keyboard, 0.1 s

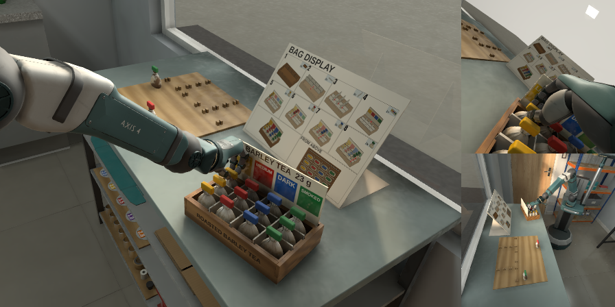R 27 544 710, 17 94 31, 64 -34 69, 9, tips 15 35 125, 21 59 125, 4 58 126. Base. Camera 642, 3 57 82, 100 -5 0

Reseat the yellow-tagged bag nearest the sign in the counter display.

> z7 thumb 0 -1 0 index 0 2 0
